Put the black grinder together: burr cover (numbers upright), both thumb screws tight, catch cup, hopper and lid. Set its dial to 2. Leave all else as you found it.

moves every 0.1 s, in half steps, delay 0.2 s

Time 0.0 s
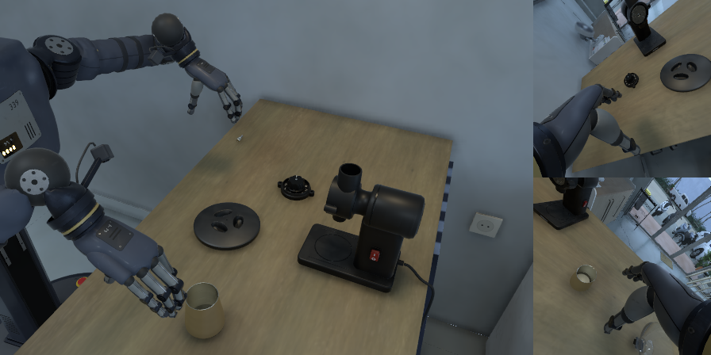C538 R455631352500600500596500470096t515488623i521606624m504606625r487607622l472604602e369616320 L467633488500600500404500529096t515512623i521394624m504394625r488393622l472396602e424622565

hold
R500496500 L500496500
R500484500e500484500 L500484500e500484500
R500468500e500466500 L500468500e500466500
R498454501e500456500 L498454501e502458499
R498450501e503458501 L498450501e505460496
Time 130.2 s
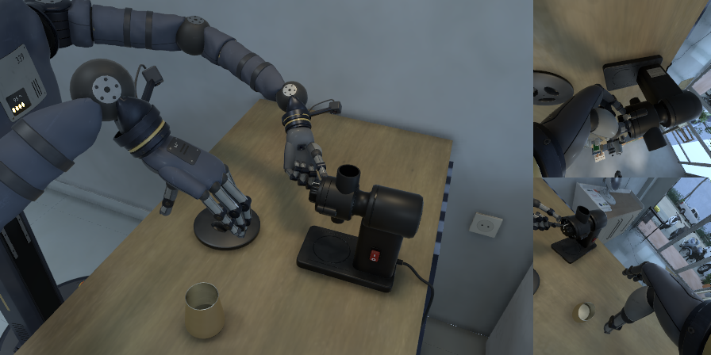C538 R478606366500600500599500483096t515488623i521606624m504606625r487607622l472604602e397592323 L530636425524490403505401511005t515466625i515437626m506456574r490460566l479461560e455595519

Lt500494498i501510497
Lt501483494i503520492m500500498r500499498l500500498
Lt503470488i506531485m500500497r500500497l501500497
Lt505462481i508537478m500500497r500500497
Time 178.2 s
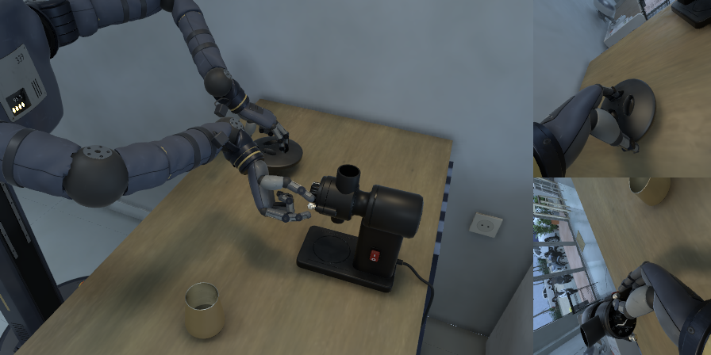C538 R520636405594500465476572435007t515530624i516563625m506543568r490540561l479539554e436599382 L500665497508600499401508507088t515508624i524405625m506403626r490458556l478458551e436581561

R500502500498500500500m500500502r500500502l500500502
R500500500m500500502r500500502
Rt499503500i500496500m500500502r500500502l501500503
R500498500498500502500t499504500
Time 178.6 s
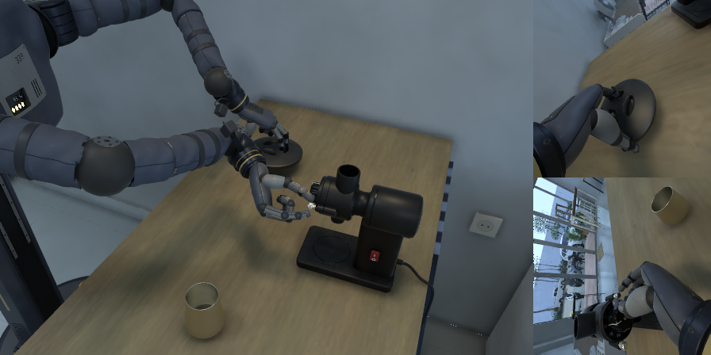C538 R520636404593500464470554421006t516531624i516563625m506543572r490540564l478539557e436600387 L500665496508600499401508507088t515508624i524405625m506403626r490458556l478458551e436581561

R500498498i500495500
Rt499504500i500495500
R498498498508500497500t500499500i500497500
R500500498538500485500t501504499i501496499m500500499l500500499
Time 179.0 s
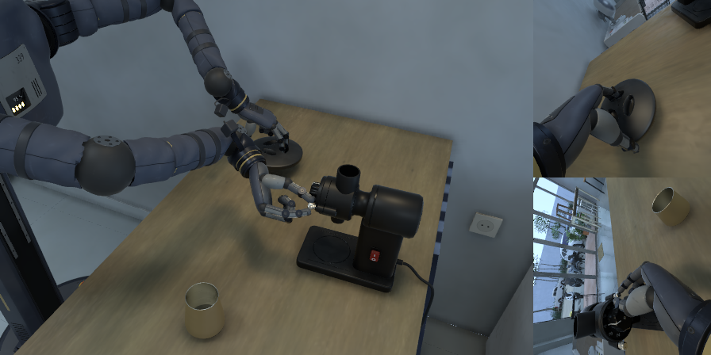C538 R520636404593501465470553421002t515534624i516559626m506543574r490540566l479539560e436600387 L500665497508600499401508507088t515508624i524405625m506403626r490458556l478458551e436581561

R500500498570500473500t501508497i501492497m500500497r500501498l500500498
R500500500583500467500t501511496i502490495r500500497l500500497
R500500500585500466500i502490496m500500497r500500497
R498500500587500466500t502512497i502490497m500500497r500500497l501501497
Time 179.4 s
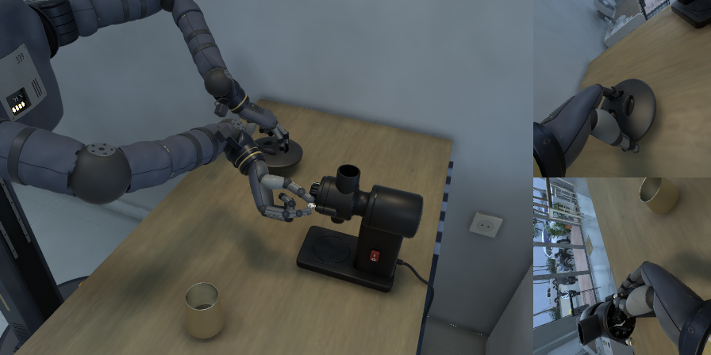C538 R520636404593500464476575438000t515535624i516557626m506543573r490540565l479539559e435601380 L500665497508600499401508507088t515508624i524405625m506403626r490458556l478458551e435581561

R498502500587500466500m500500497r500500497
R498502500587500466500t503511497m500500497r500500497l501501498
R498502500585498467500i501490496m500500497r500500497l500500498
R500502500585498467500
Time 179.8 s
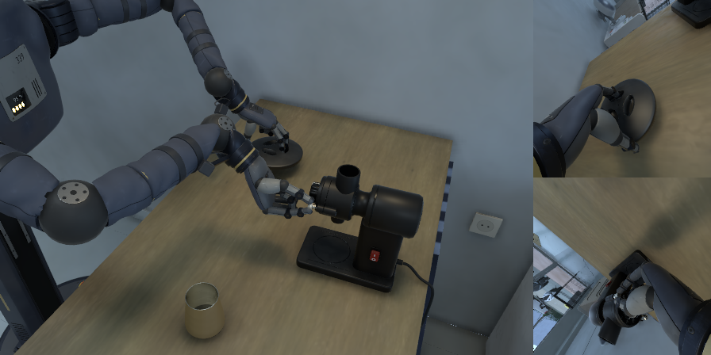C538 R520636404593500464499600498000t514535624i517556625m506543569r490540561l479540555e429607364 L500665497508600499401508507088t515508624i524405625m506403626r490458556l478458551e435581561

R500502500580498468500m500500497r500501497l500500498
R498502498551498479500
hold
R498502500502500500500m500501498r499501499l500501499
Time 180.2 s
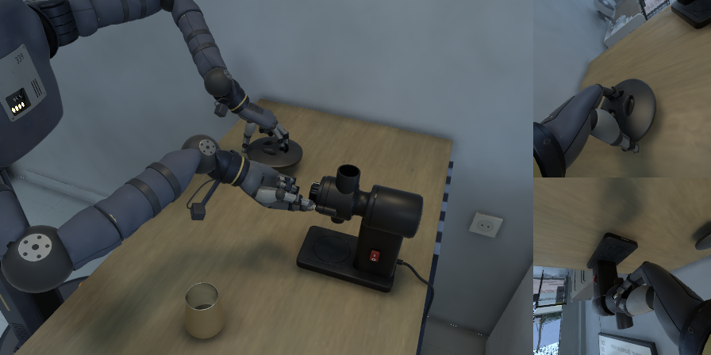C538 R520635405593500464522580557000t514535624i516556625m506544566r490540558l479540553e418618353 L500665497508600499401508507088t515508624i524405625m506403626r490458556l478458551e435581561

hold
hold
R500502500502500500500t503508498i501492498r500501500
R500502502498500500500t501503499i500497499
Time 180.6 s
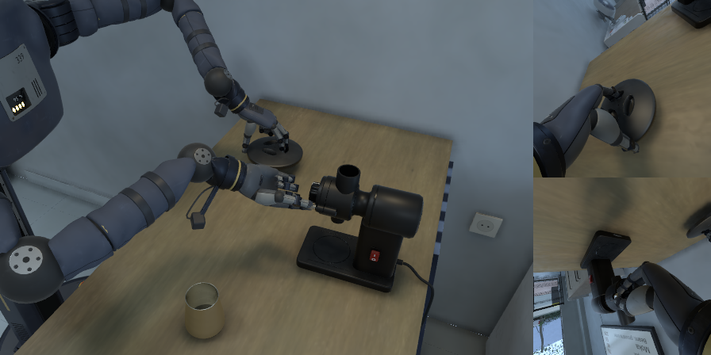C538 R520635404593500464524574563000t514536624i516557625m506545564r490541556l478541552e416620352 L500665497508600499401508507088t515508624i524405625m506403626r490458556l478458551e435581561

R500502502466500512500t500499500i500501500m500500501r500499500
R500502502432500526500t500498500i500502500r500499500
R500500502415500534500t500498500i499504500
R500500502413500534500t500498500
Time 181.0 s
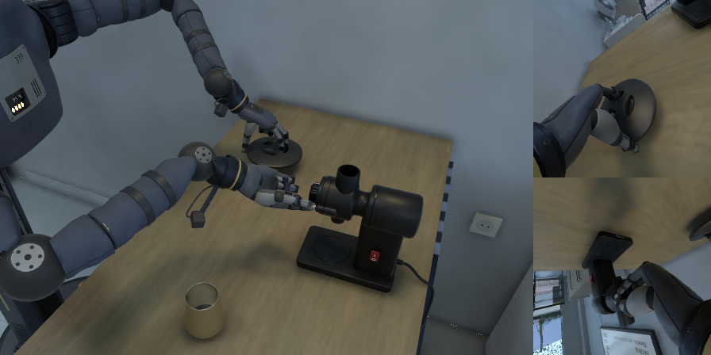C538 R520636405593500464521580556002t514534624i516557625m507545563r490542557l478541552e418618353 L500665496508600499401508507088t515508624i524405625m506403626r490458556l478458551e436581561

R500498502413500534500i500503500
R500498500413500534500
R500498498413502536500i500501500m500499501r500500501l500499501
R498500498411502534500t501500500m500498504r500500502l500500503
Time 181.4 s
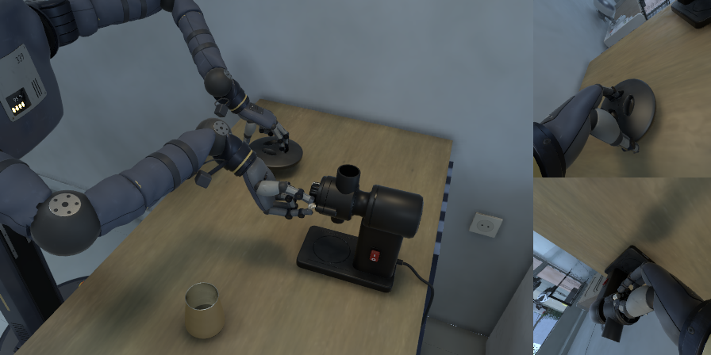C538 R520636405594500465499600495006t514531624i515561625m507545564r490541557l478541551e429607365 L500665497508600499401508507088t515508624i524405625m506403626r490458556l478458551e436581561

R498498500411500534500i500501500m500500503r500500505l500499503
R500498500418502531500m500498504r500499504l501498504
R500498500451502519500m500500506l501498504
R498500500483502507500i499500500r500500502
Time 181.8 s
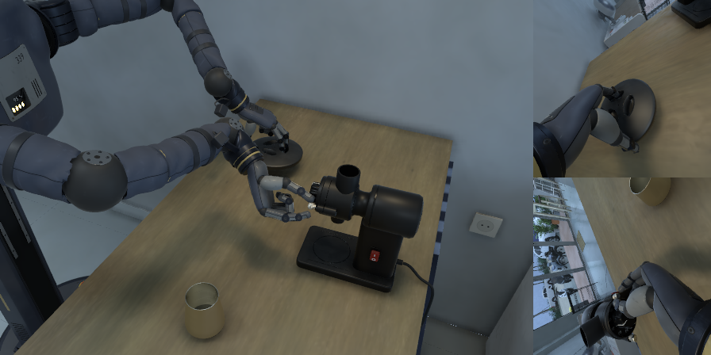C538 R520636404594500465476572435006t514531624i516562625m507543567r490541559l478541554e435601381 L500665497508600499401508507088t515508624i524405625m506403626r490458556l478458551e436581561

Rt499499500r500500502
R500500500500500500500m500501502r500500502l500500502
Rt499504500i500496500r500500503
R500498500498500500500t499505500i500495500
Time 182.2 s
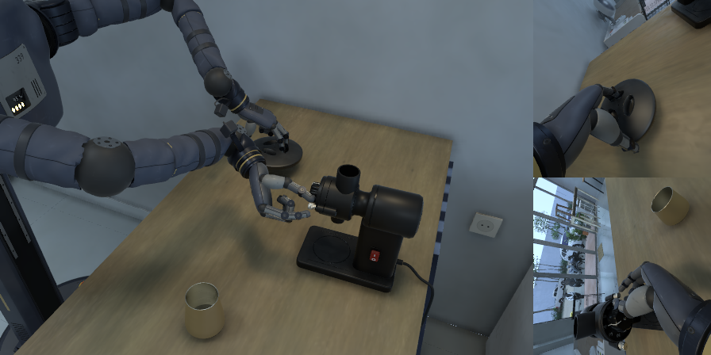C538 R520636404593500464470553421006t516531624i515563625m507543573r490540563l479539558e436601387 L500665496508600499401508507088t515508624i524405625m506403626r490458556l478458551e436581561

R500498498i501495500r500500502
Rt500505500i501494500
R500498498508500497500t500502499i500498499
R500500498538500485500t501506498i501494498m500500499r500500499l500501499
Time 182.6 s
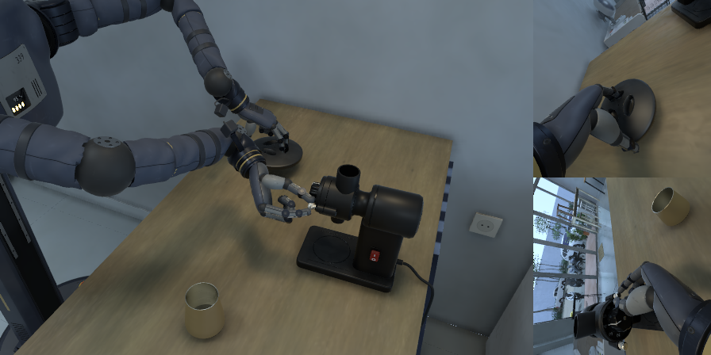C538 R520636404593500464470553421001t515535625i516559626m507544574r490540566l478539559e436601387 L500665497508600499401508507088t515508624i524405625m506403626r490458556l478458551e436581561

R500500498570500473500t502510496i502490496m500500497r500500497l501500497e491498439
R498502498586500468500t502512496i502489496l501501497
R498500498587500466500m500500497r500500497
R498502500585500467500m500500497r500500497l501500498
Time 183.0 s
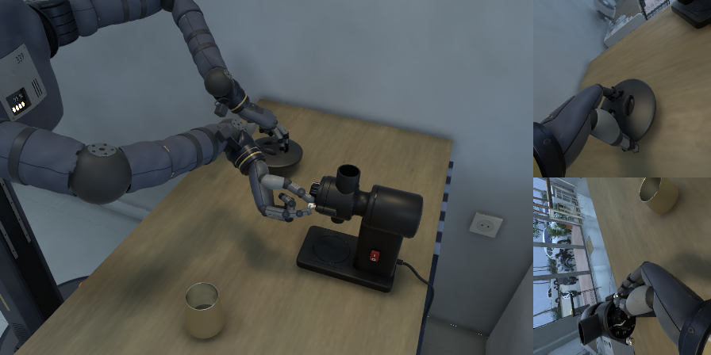C538 R520636404593500464476575438000t514535624i516557625m507544573r490540565l479539558e435600381 L500665497508600499401508507088t515508624i524405625m506403626r490458556l478458551e435581561

R498502500585498467500m500500497l500500498
R498502500587498466500t503512497m500500497r500500497l500500498
R498502500587498466500
R498502500587498466500m500500497r500501497l500501498
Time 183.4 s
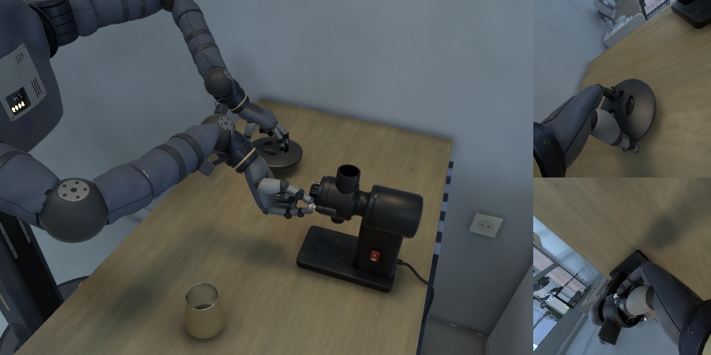C538 R520636404593500464499600497000t514535624i516556625m507544569r490540561l479540555e429606364 L500665497508600499401508507088t515508624i524405625m506403626r490458556l478458551e436581561

R498502500580500470500
R498502498549500481500t504512496m500500497r500501498l500501498
hold
R498504500502498498500
